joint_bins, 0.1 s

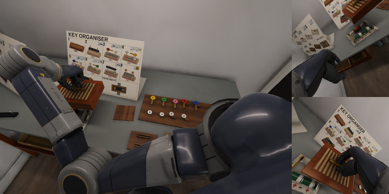R joints -57 71 44 67 -79 -92 41, 578 -14 177, 3 -3 -100, 75 -66 4, 5, tips 15 36 125, 23 56 126, 5 55 126, -10 43 56, -22 42 51. L joints 57 81 -68 76 85 -81 -25, 558 323 151, -8 12 -99, -77 63 14, 18, tips 15 -24 124, 15 -70 125, 7 -44 74, -10 -40 66, -21 -39 59. Torso joints 508. Base. Head -34 50. Camera 98 -41 566, 54 -36 -76, -56 -83 0

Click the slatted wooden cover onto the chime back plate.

129 127 128 113 130 132 143 0 128 128 128 128 128 128 128 128 128 128 128 128 128 128 128 128 128 128 128 128 128 128 48 128 128 128 128 128 128 128 128 128 128 128 128 128 128 128 128 128 128 128 128 128
